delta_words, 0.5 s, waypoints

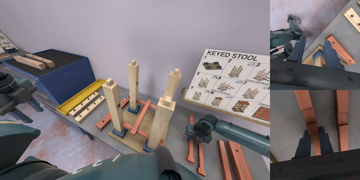R 344 598 220, 0 100 -1, 89 0 -45, 18. L -371 281 191, -1 100 -1, 2 1 100, 37. Base. Head 15 41. Camera 632, 0 65 76, 100 0 0

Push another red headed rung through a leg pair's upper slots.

R right 7 up 92 near 38 tipnear 4 ccw 28 tipleft 1 close 18 L right 0 B500500500 E500500
